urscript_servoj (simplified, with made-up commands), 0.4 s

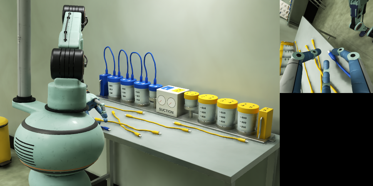R joints -47 58 107 -40 66 -7, 290 134 56, -1 -81 -58, -1 58 -81, 34, tips 0 -25 146, 22 13 146, -22 13 146. Torso joints 315. Base. Camera -921 -1147 676, 73 63 -27, 66 -76 0
servoj([-0.8191, 1.0078, 1.8733, -0.6922, 1.1437, -0.1189])
rq_move(194)
set_thumb([0.000, -0.025, 0.146])
set_index([0.022, 0.013, 0.146])
set_middle([-0.022, 0.013, 0.146])
set_torso([0.315])
set_base([0.000, 0.000, 0.0000])

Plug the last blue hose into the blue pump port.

servoj([-0.7834, 1.0853, 1.8366, -0.7486, 1.0994, -0.0895])
rq_move(193)
set_middle([-0.023, 0.013, 0.146])
